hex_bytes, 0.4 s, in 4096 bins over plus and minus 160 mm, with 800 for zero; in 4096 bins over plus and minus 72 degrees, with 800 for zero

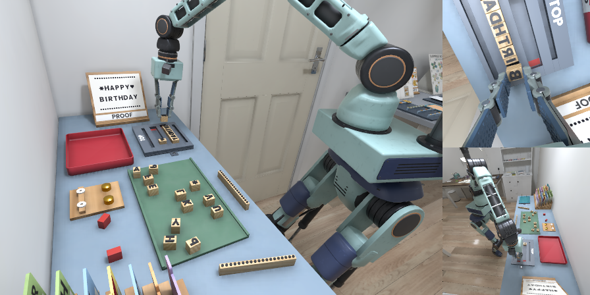R -177 350 868, -7 100 -5, -91 -9 -41, 23. Base. Camera 427, 4 48 87, 100 -9 0

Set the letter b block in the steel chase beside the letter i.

7AB7F183680180B7B5E81800800800
